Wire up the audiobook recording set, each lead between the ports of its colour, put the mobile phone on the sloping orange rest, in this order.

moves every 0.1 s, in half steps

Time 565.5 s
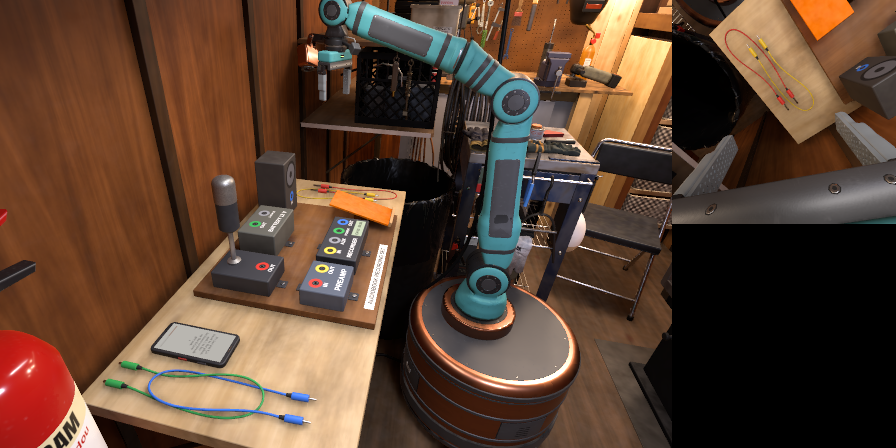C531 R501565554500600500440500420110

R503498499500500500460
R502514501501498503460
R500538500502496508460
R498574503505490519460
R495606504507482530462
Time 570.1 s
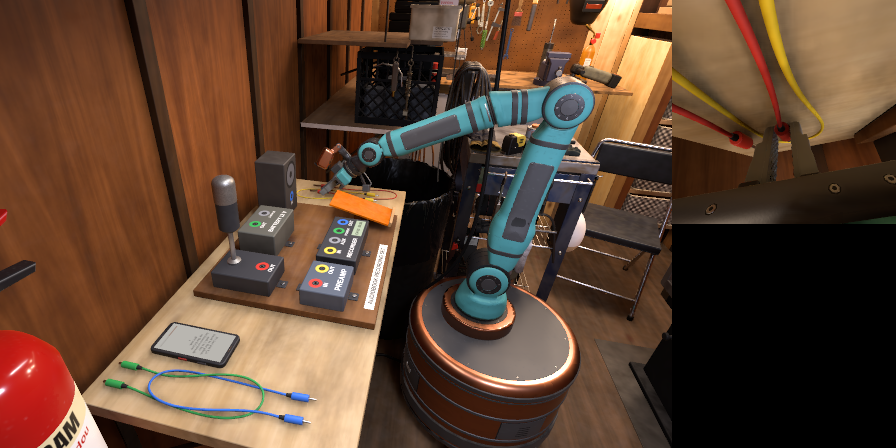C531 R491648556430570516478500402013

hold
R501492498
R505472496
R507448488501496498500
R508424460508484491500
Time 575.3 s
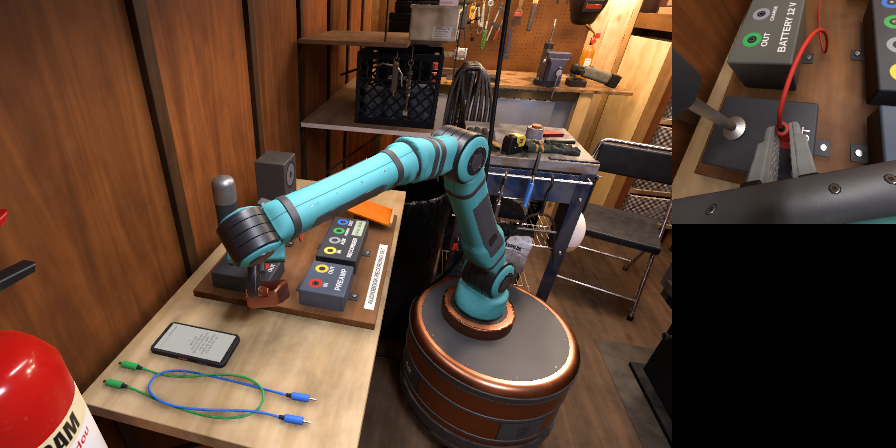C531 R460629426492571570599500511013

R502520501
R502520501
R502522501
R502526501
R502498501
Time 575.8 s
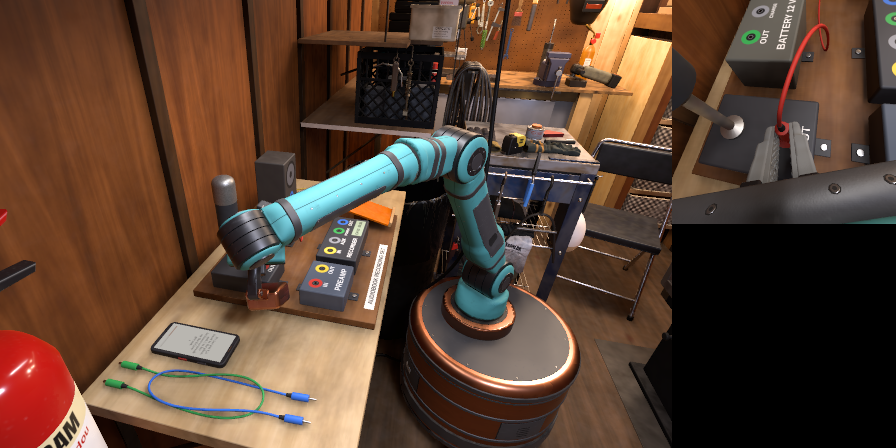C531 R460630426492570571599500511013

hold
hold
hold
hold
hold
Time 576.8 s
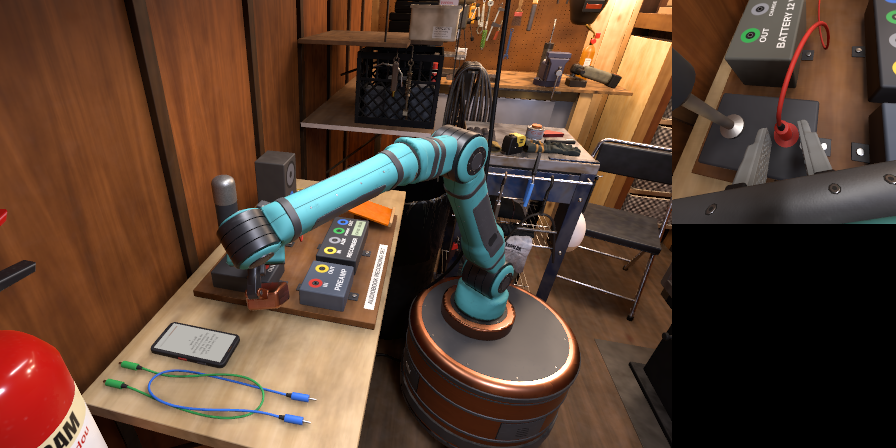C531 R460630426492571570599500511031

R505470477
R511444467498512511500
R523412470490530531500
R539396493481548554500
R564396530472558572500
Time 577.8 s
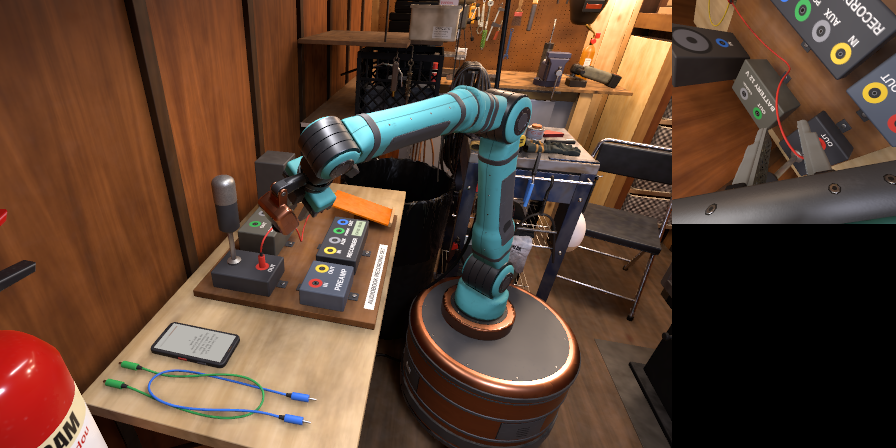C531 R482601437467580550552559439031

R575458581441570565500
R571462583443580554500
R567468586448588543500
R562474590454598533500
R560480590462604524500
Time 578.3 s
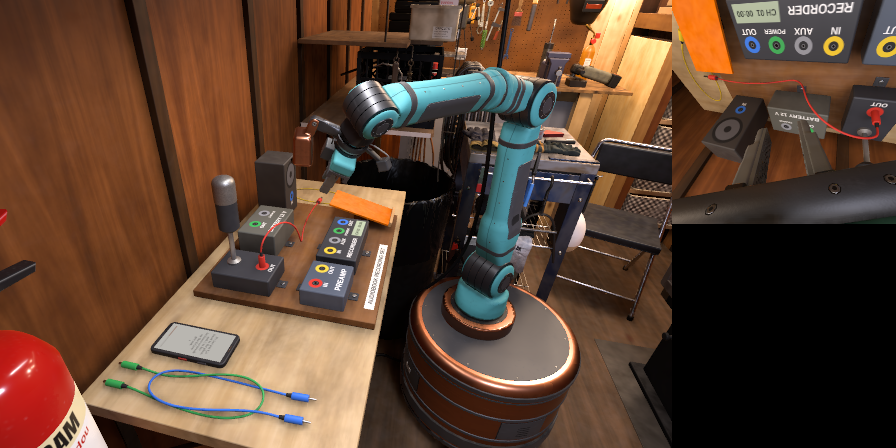C531 R497594456465584541479535409031

R552486595470608519500
R545494598477610514500
R540502604483612516500
R528514611488612516500
R517528618492612521500
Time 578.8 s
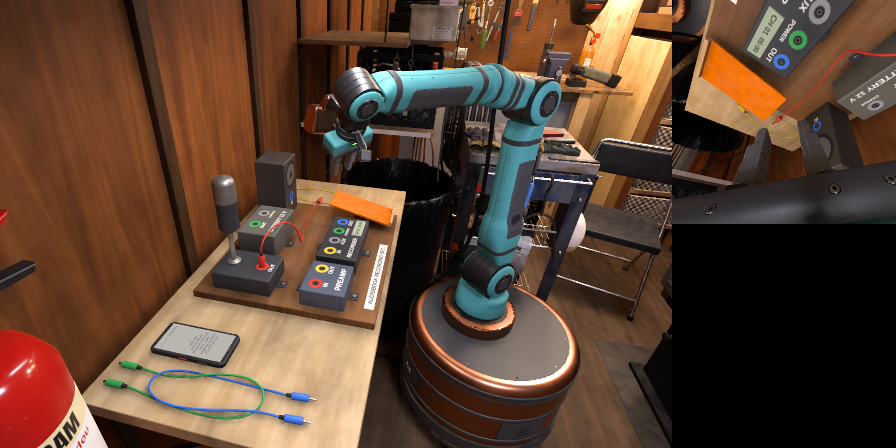C531 R505595478490589545413514453031

R502544628494608525500
R488558634496594526500
R475572637498566522500
R462582634501536514500
R454588629500514507500
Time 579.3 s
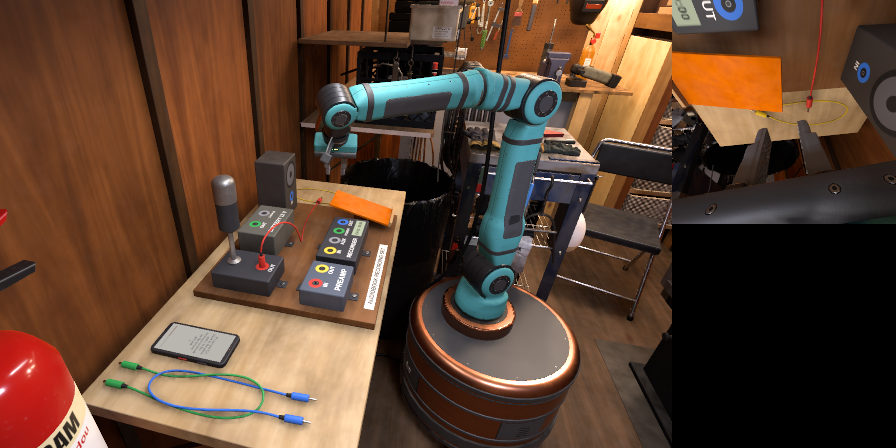C531 R501609507501589545400498506031

R448592623
R447594618
R450590605
R457580589
R468568567
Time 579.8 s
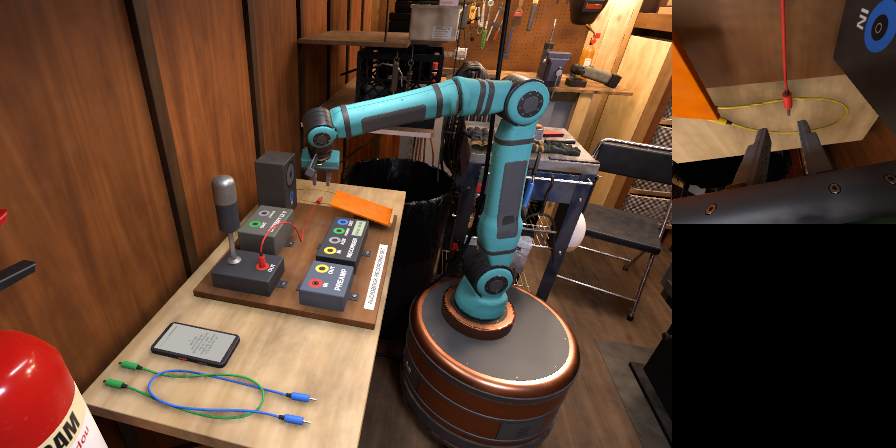C531 R491629531501590544400498507031

R481554542
R491538523
hold
hold
R502500501
hold
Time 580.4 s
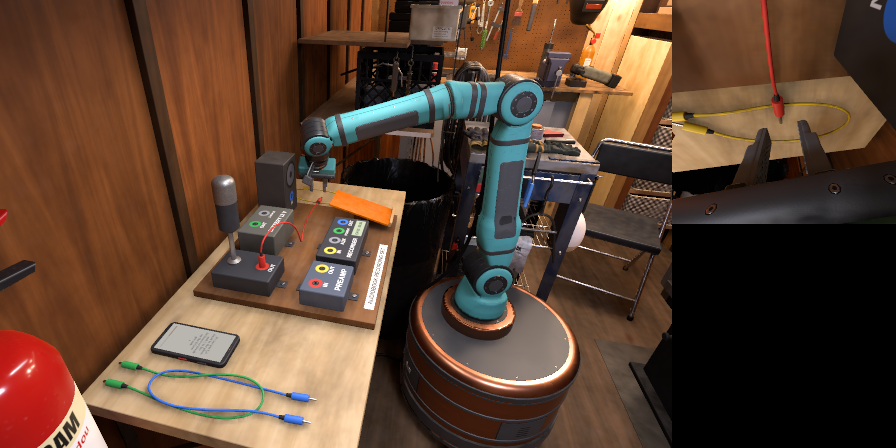C531 R489636535501589545400498506031

hold
R503514502506500499500
R503532502511502497500
R502550504515502498500
R502552504515502498500
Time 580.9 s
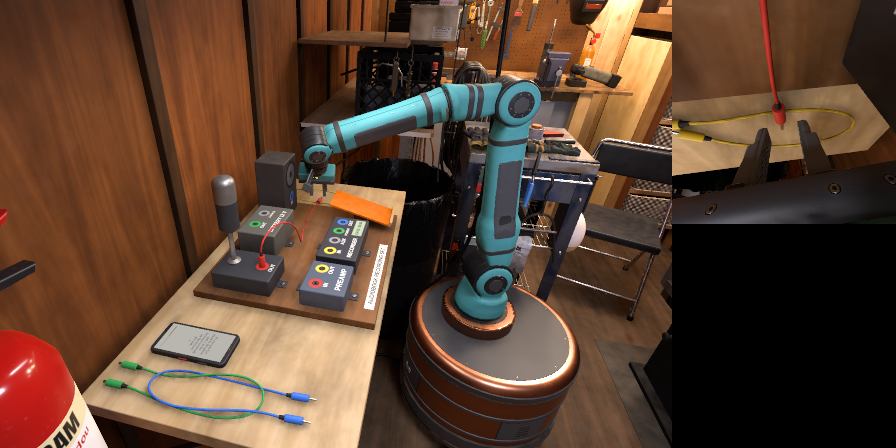C531 R489641535502587549400499507031

R504546505514502497500
R504534505511502497500
R503520502
hold
hold
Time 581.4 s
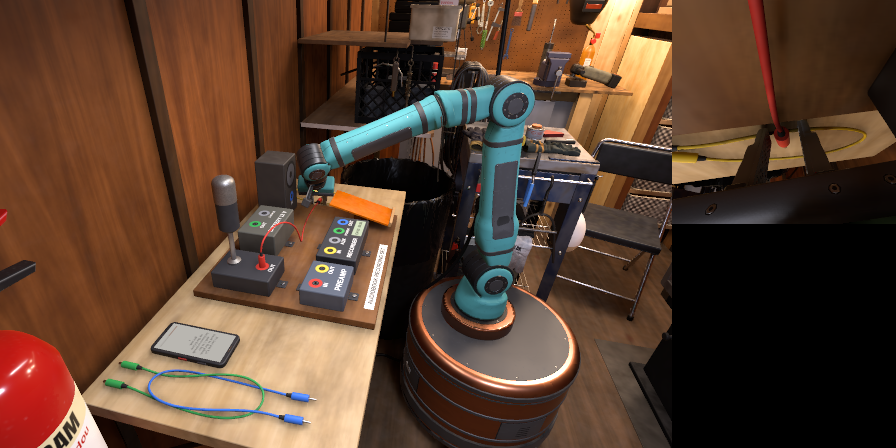C531 R489648536504583556400500508031

R502498501500500500469
hold
hold
hold
R503494499
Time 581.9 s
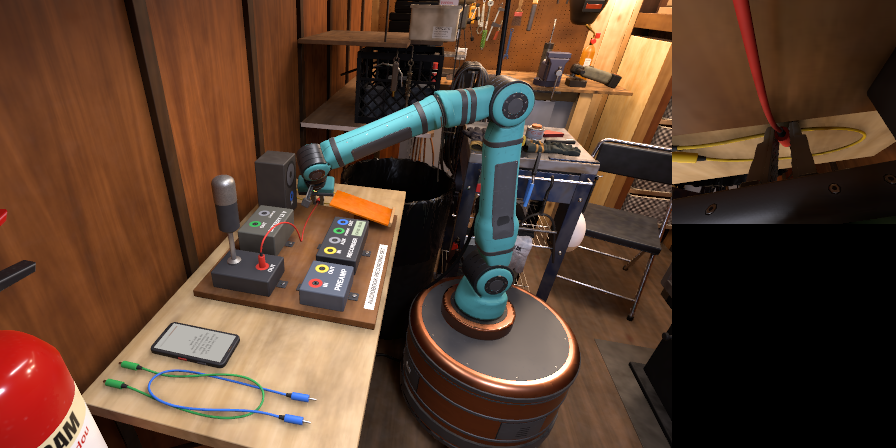C531 R489648536504583556400500508013

R504472498
R507444493
R528410489
R545388481
R536374456500498500500
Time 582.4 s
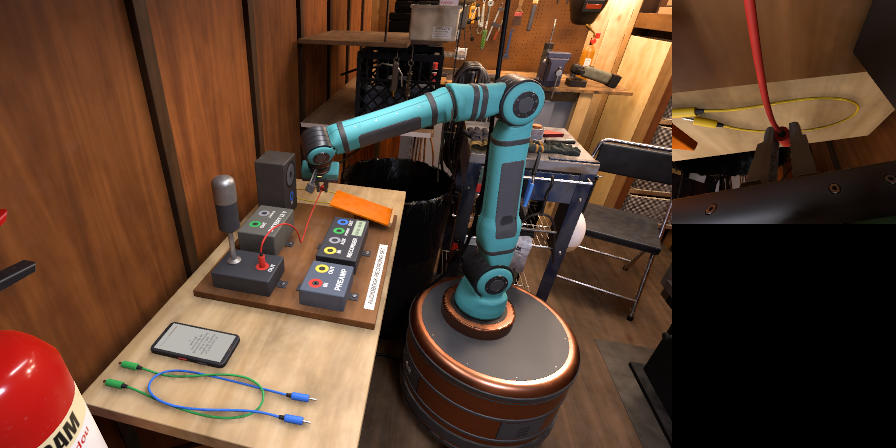C531 R493633533504583556400500508013

R512372427500492496500
R480378403504468482500
R460388389506442466500
R455400379511422455500
R454414369513412452500
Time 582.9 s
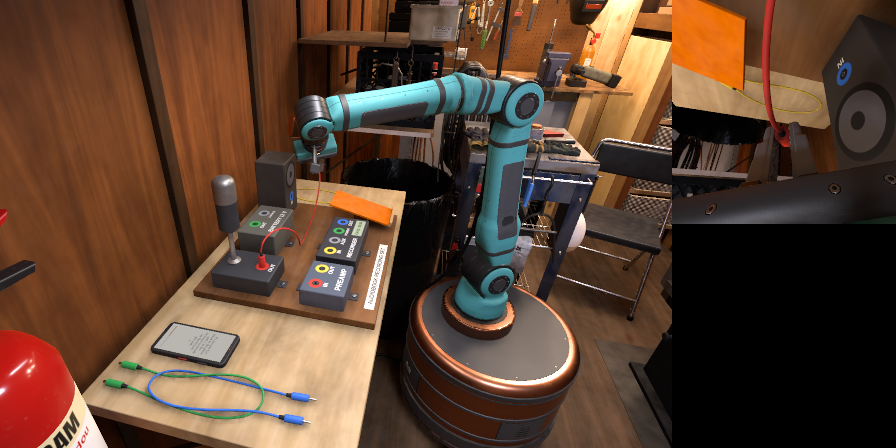C531 R487608511500580560406520473013

R460430358517410449500
R467444351520408449500
R479464351525410445500
R491480354528410440500
R501496365531412434500
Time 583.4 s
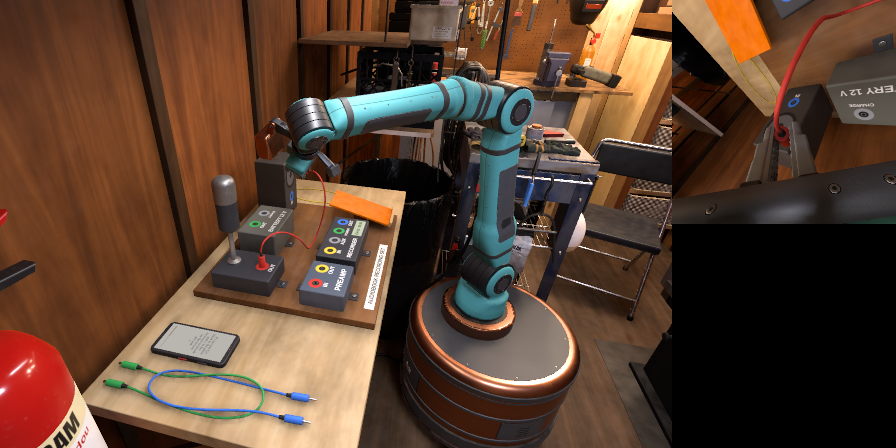C531 R481598479488572569459559431013

R508506376531414430500
R511512390532416428500
R513514398532418426500
R515518403533420424500
R516520404531420423500
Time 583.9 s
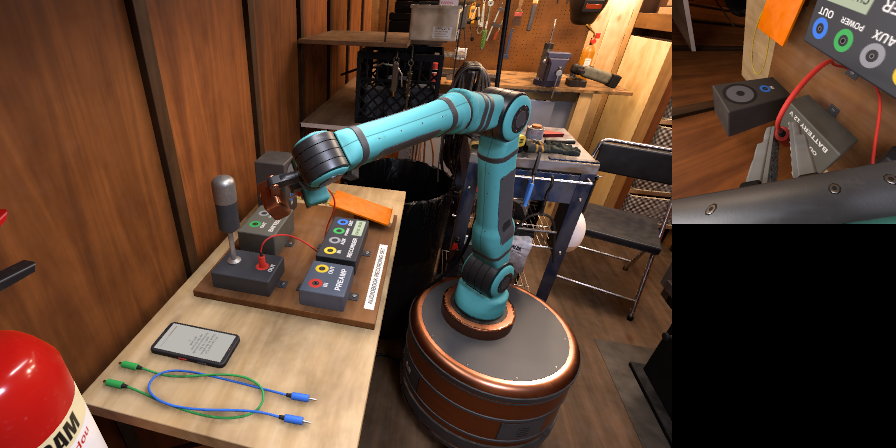C531 R483601455480563575541575448013

R518522405531422423500
R521522408533422424500
R522526403534422425500
R524532400534422425500
R527536390536426426500
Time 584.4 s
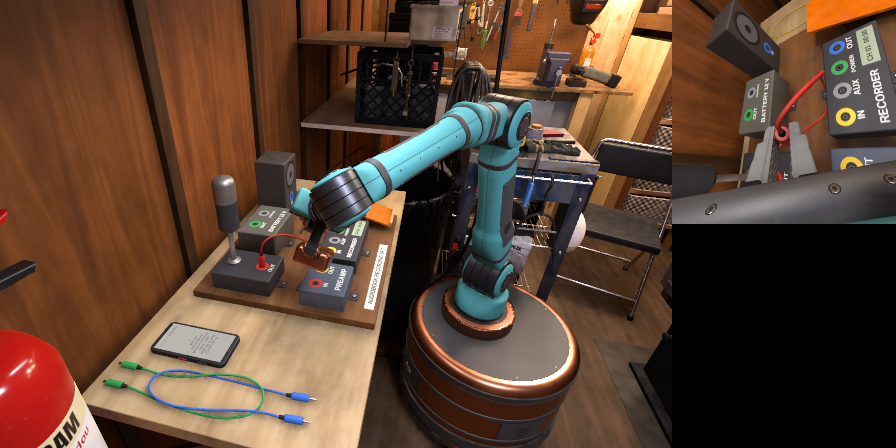C531 R487608433470559575592539506013

R529542387537430431500
R527546390532442444500
R524544407525456459500
R516542439515474476500
R511536467
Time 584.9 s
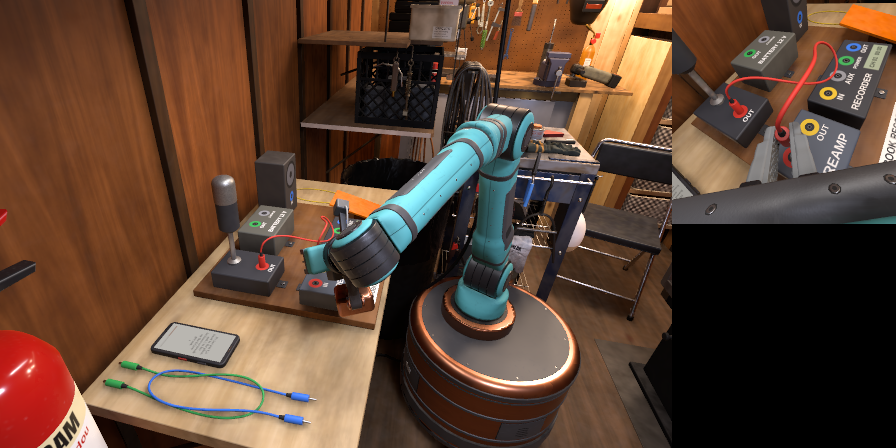C531 R491618413463556575590501544013

R507524488
hold
R502502501
R502498501
hold
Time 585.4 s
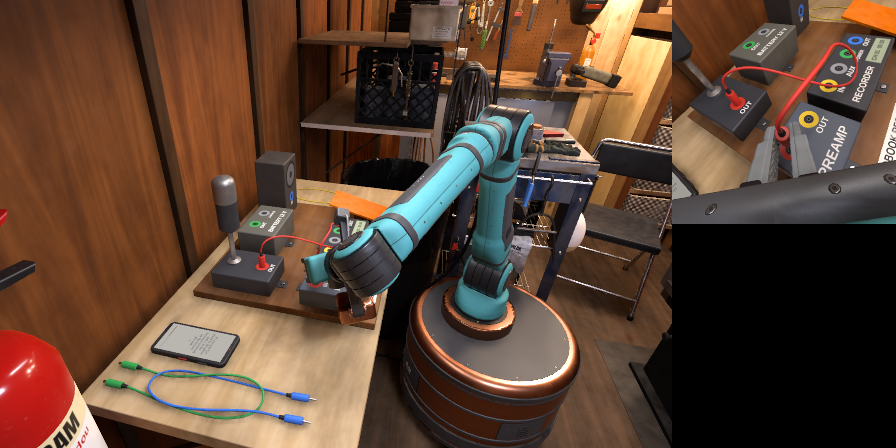C531 R491620412463556574590500544013

hold
hold
hold
hold
R503496502
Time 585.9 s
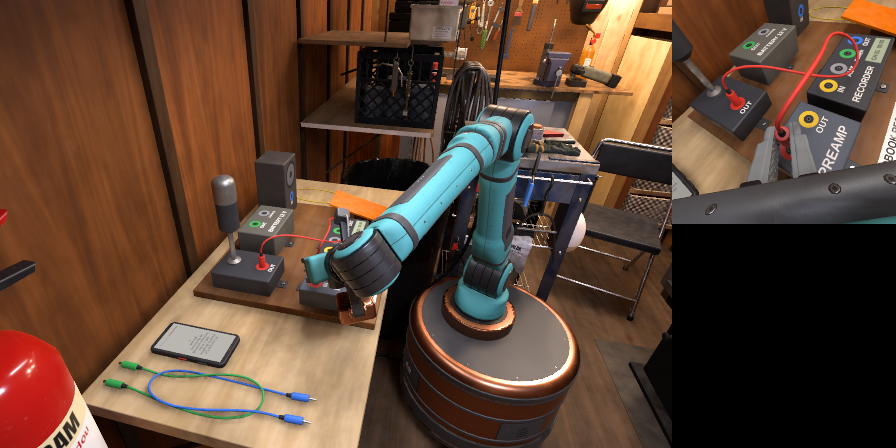C531 R491620412463556574590501544013

hold
hold
hold
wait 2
R502498501498500499500
R499500502490500494500
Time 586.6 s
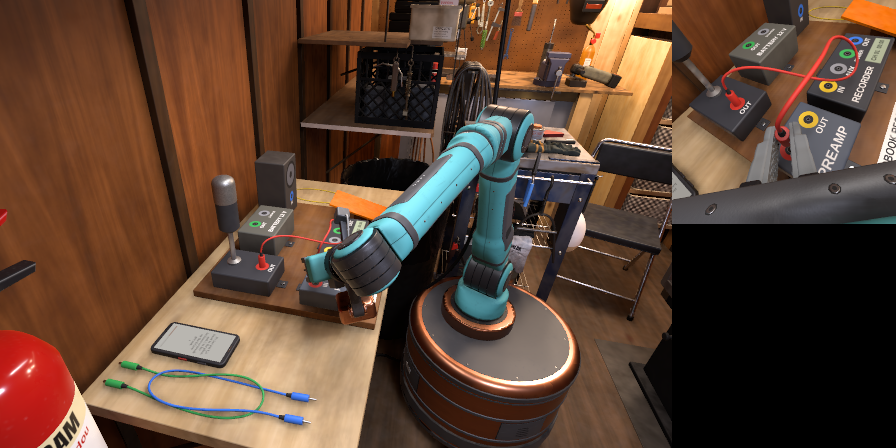C531 R491620412463556574590500544013

R497502505480500490500
R497506505480500490500
R500508504
R502512501
R503512499
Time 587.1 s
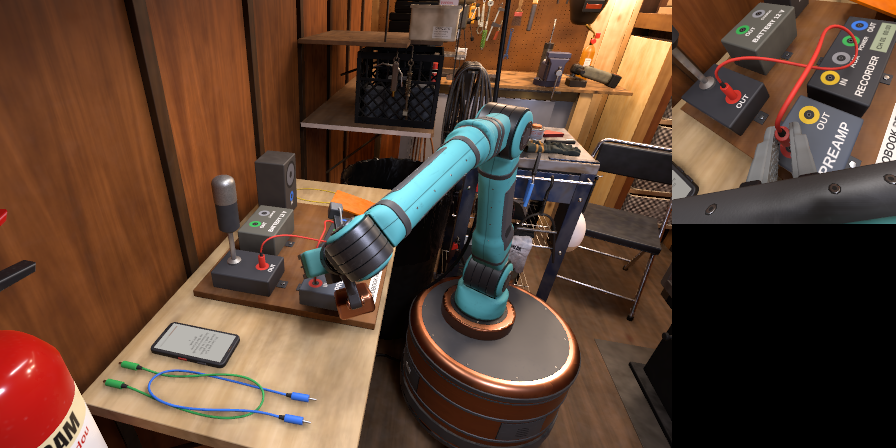C531 R491622413466565568590500544013

R503512499
R502510501
R502510501
R501512503
R502512501
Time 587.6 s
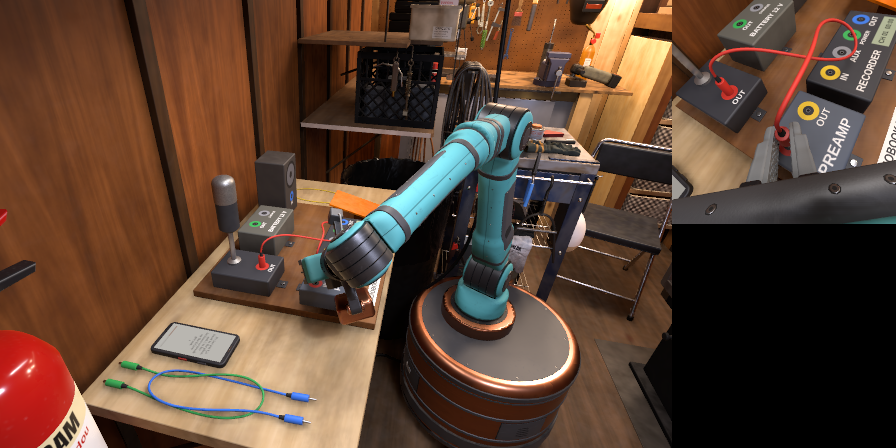C531 R491625413466565568590500544013

R502512501
R502514501500500500500
R502518501
R502522501
R502498501500500500500
hold
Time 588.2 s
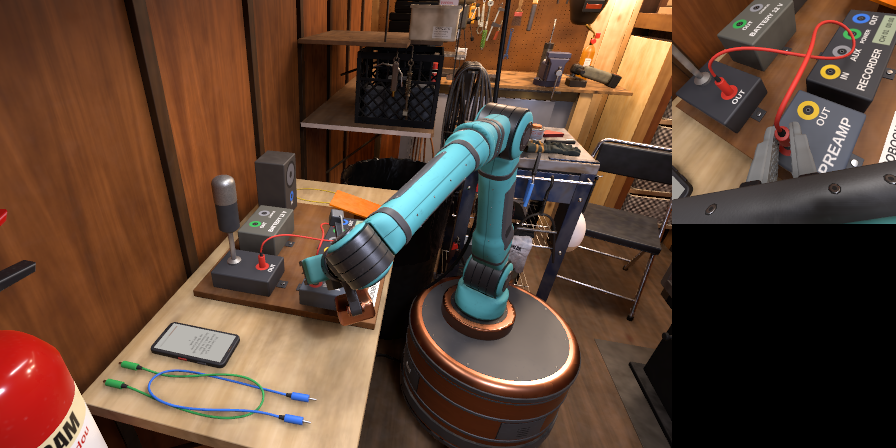C531 R491626413466565568590500544013

hold
R502498501
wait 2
R502498501
R501500503497500498500
R501500503493500496500
R501504503
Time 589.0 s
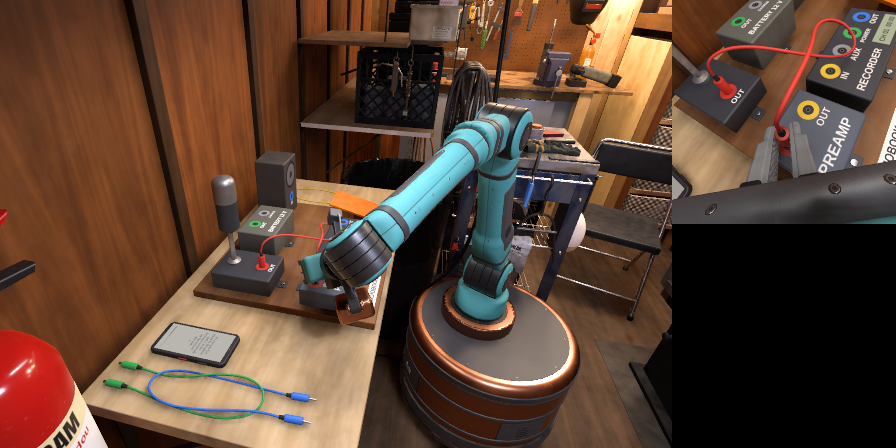C531 R491626413467567567590500544013

R501508503
R502512501
R502514501
R502514501
R502514501
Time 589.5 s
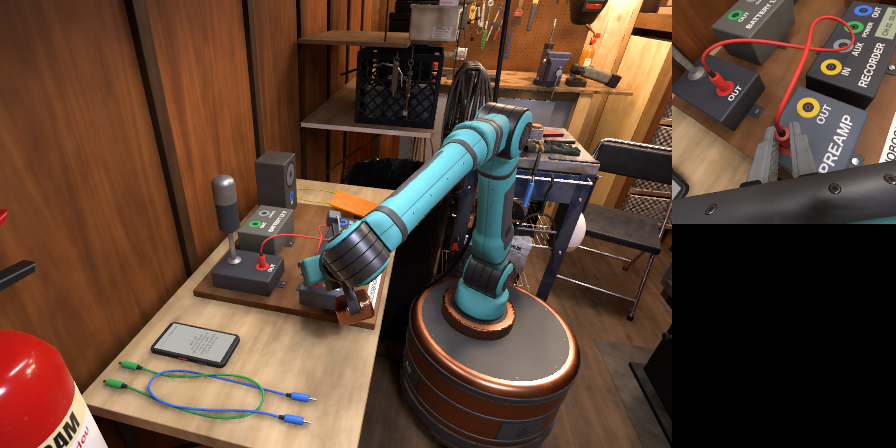C531 R491628413468568566590500544013

R502518501
R502520501
R502522501
R502522501
R502520501
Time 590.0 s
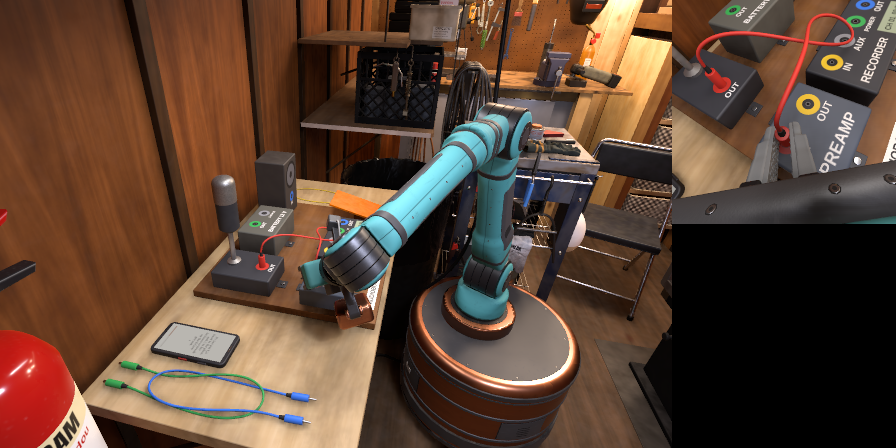C531 R491630413468567566590500544013

R502520501
R502522501
R502498501500500500500
hold
hold
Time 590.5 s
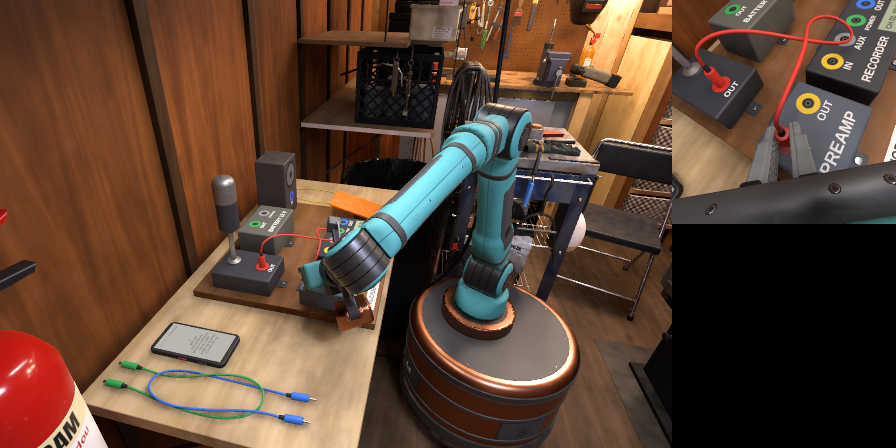C531 R491630413468567567590500544013

hold
hold
hold
R502498501499500502514
hold
hold
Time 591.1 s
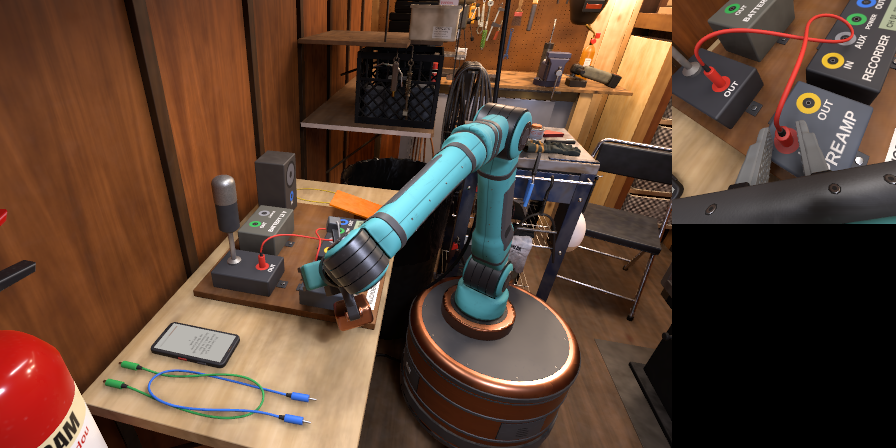C531 R490631413467567566590500544027

hold
R503496499
R509484489
R518468471501500498500
R526440446
R532418426
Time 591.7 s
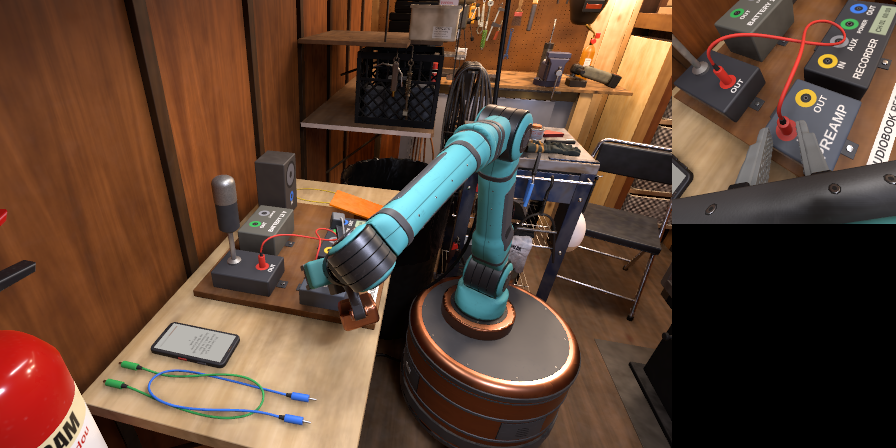C531 R493624407468567567590499544027

R544400452
R557394502
R565408570499502497500
R563432616497506489500
R555460644492512474500
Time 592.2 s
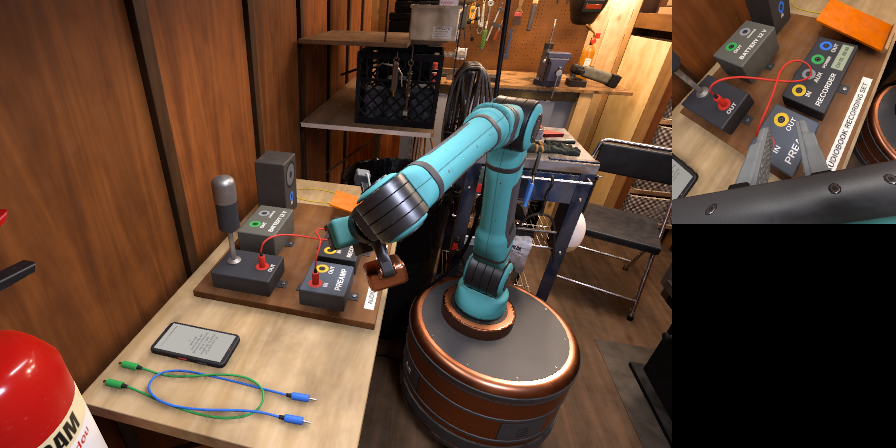C531 R505606415472569566591496542027

R550474652483520459500
R547484653468526450500
R545488652453528450500
R540492642441524455500
R537494631434518462500
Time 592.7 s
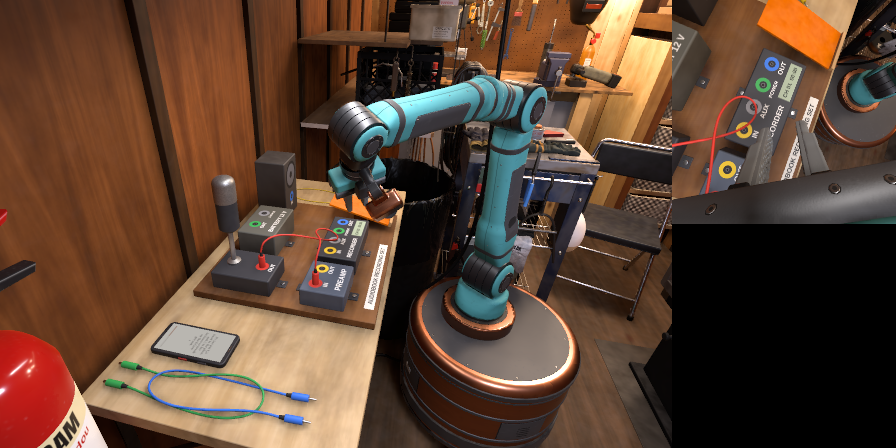C531 R515603448509590543592476532027

R531496618433512468500
R528500611433508471500
R524502606435504472500
R522504605437504473500
R521508607438502474500
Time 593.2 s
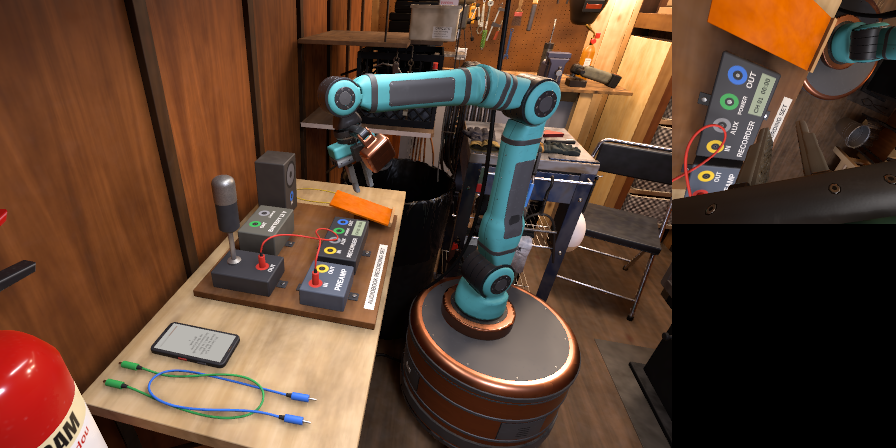C531 R521604472531595493588474540027

R520510609439504477500
R516516611440506482500
R516518615442508488500
R512526618445510497500
R509534623447514505500
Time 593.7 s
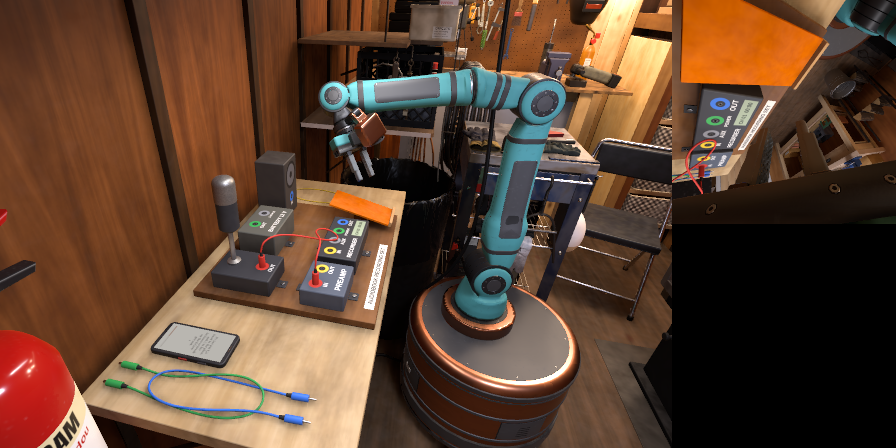C531 R524608497538578450588486545027

R502546628456514511500
R497558634469512512500
R490570635483506508500
R483580631
R478582616
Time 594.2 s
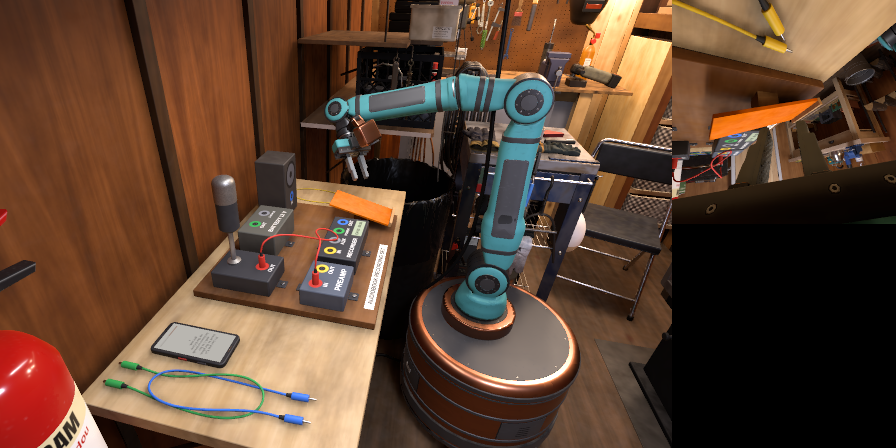C531 R522622526529568433592501540027

R480578593
R487568567
R493558538
R500540516
R501522503
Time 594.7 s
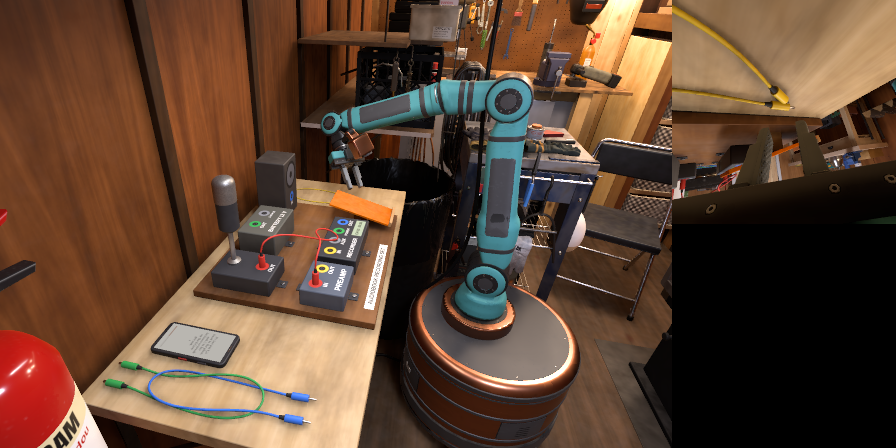C531 R520636538529569434591500541027

hold
R500500500502500501500
hold
hold
R502508489497502498500
R502520478490502496500
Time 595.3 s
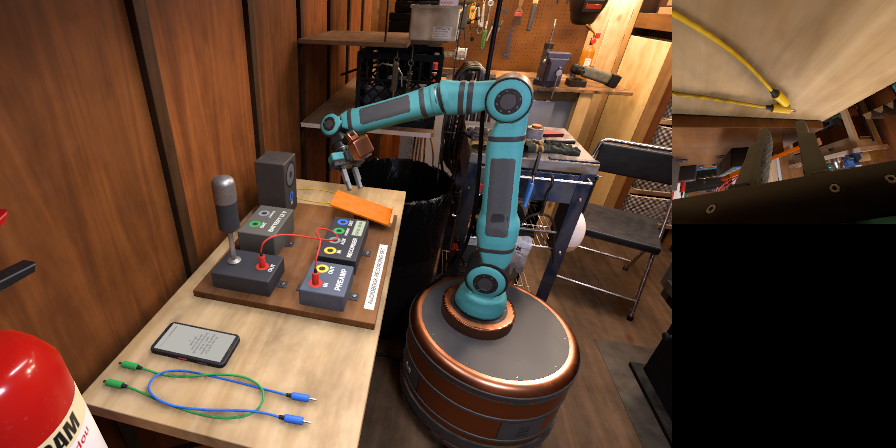C531 R519637538529569434591500540027

R503536472489502495500
R504542474490502496500
R506540483
R506532487
R502520492
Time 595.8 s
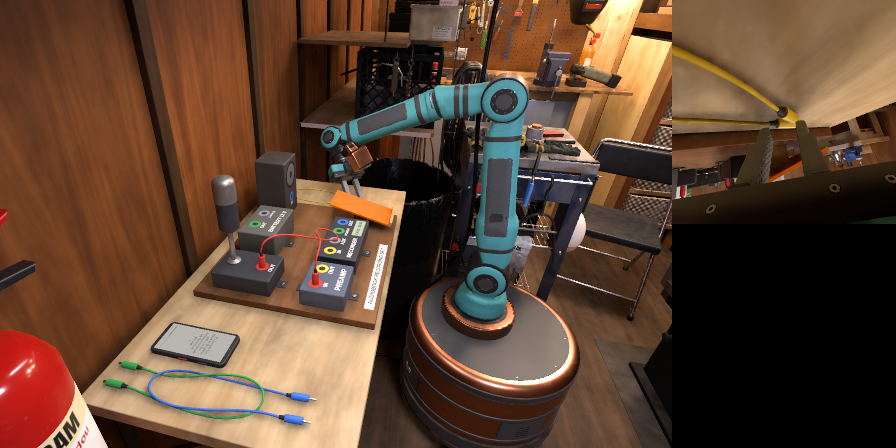C531 R520645533530564430592500539027

hold
R498504499
R500502500
R500504500
R503504499
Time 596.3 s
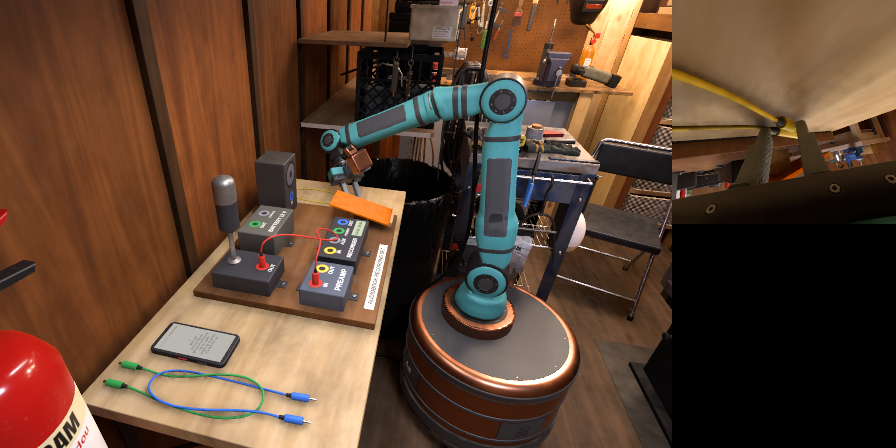C531 R520647532530564430592500539027

R503504499
hold
hold
R502496501
R502492504500498500500
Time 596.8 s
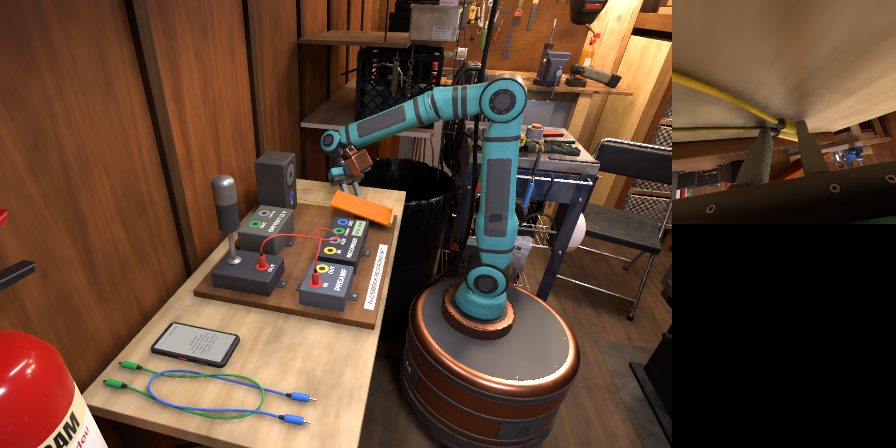C531 R519647532530564429592501539027

R504492509500496500500
R505498515501494498500
R504502512
R503506507
hold
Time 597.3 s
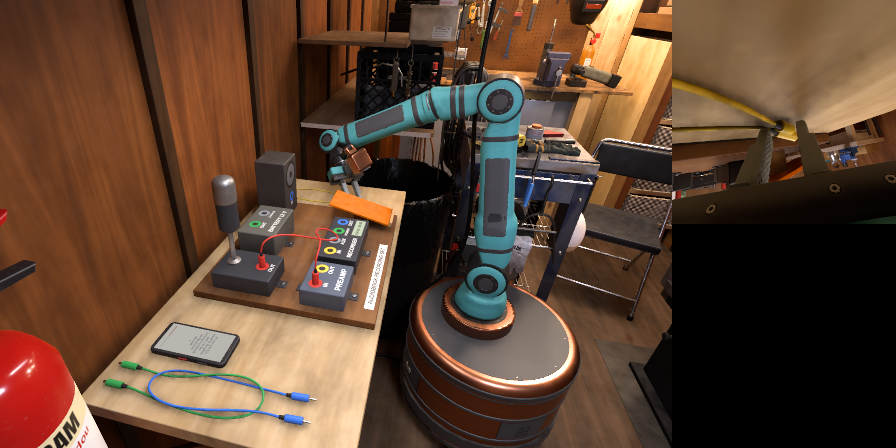C531 R520647534532564430591500542027

hold
hold
hold
hold
hold
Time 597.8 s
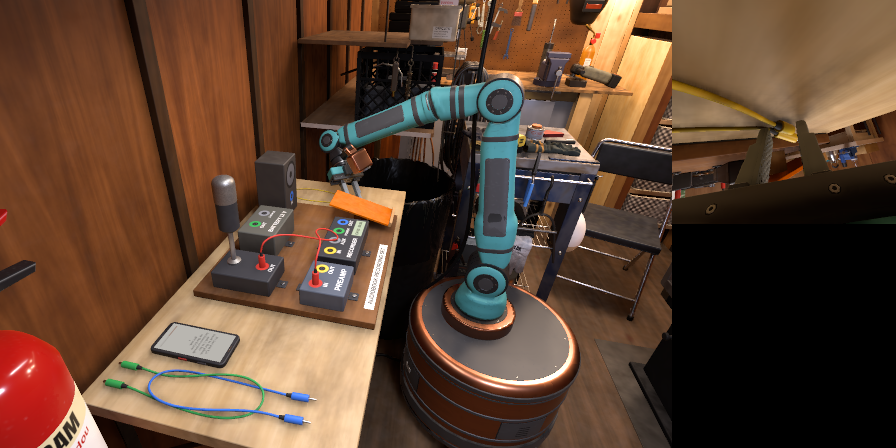C531 R520647534532564430591500542027

R502494501
R503486502
R509488505
R512492507
R510504506
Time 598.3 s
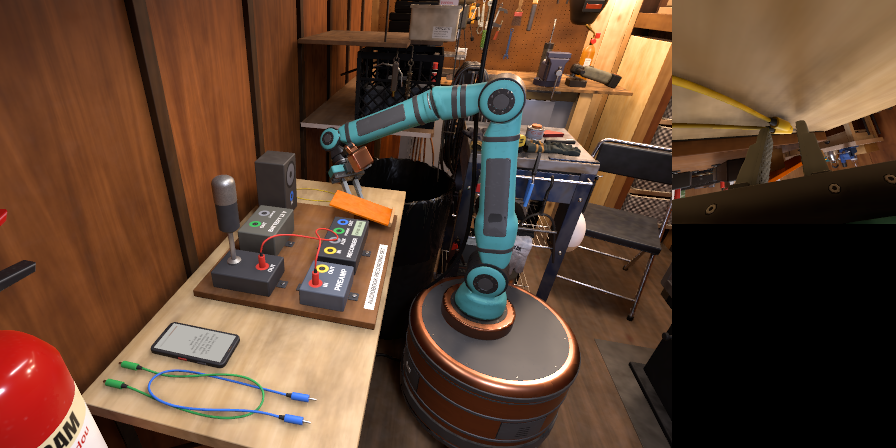C531 R521646535532564430591500542027

R505510503
R503512499
R503510499
hold
hold
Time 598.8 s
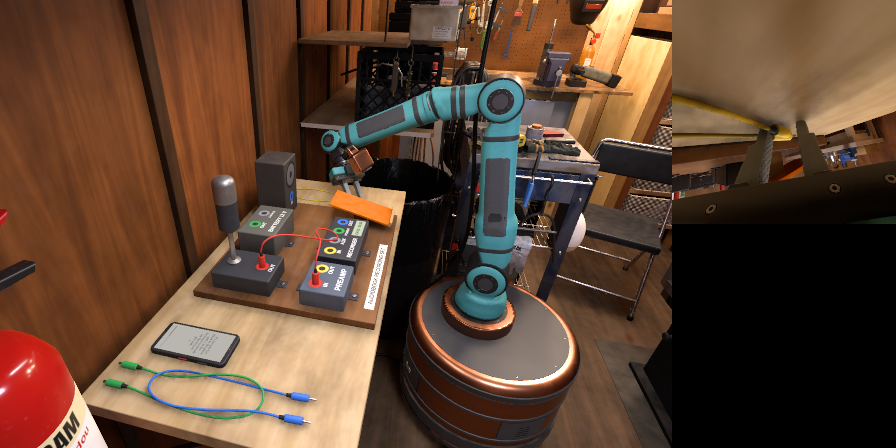C531 R521648536532564430591500542028

hold
hold
R503502499502500501472
hold
hold
R501502498500500500500
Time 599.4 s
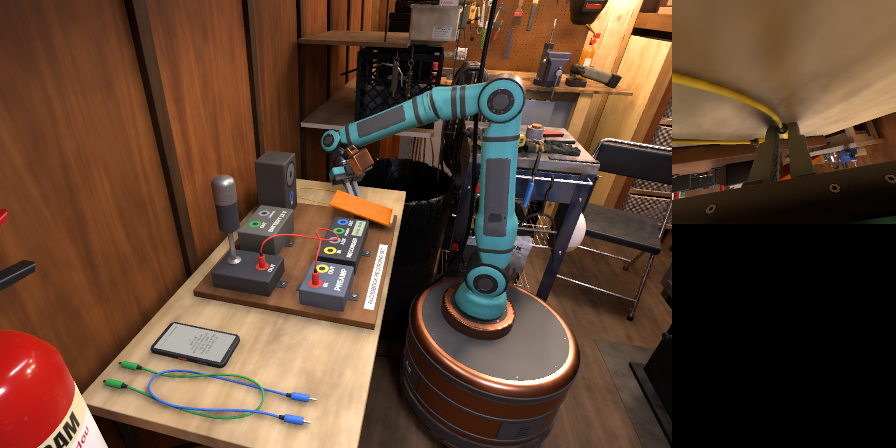C531 R521648536532564431591500542011

R501498498
R500478500
R497452501502498501500
R495420485511492505500
R491402461522486511500
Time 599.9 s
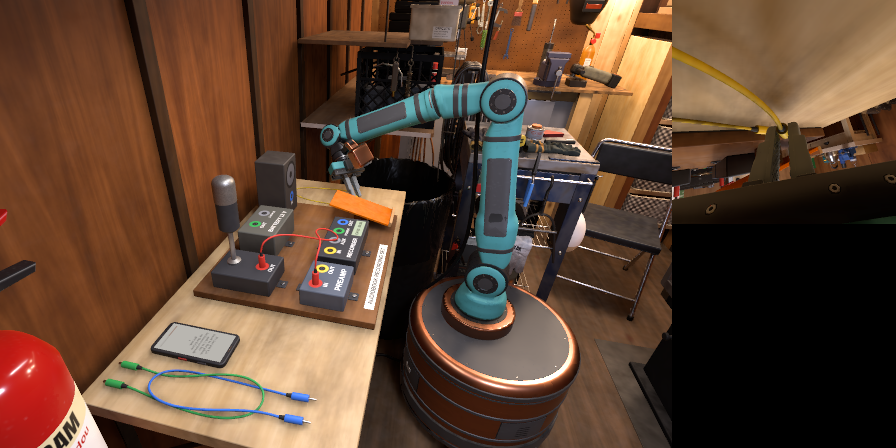C531 R520641535533566432590500543011

R488396432530478516500
R487398410536472522500
R485406397536468529500
R484410389537466535500
R481418385535462543500
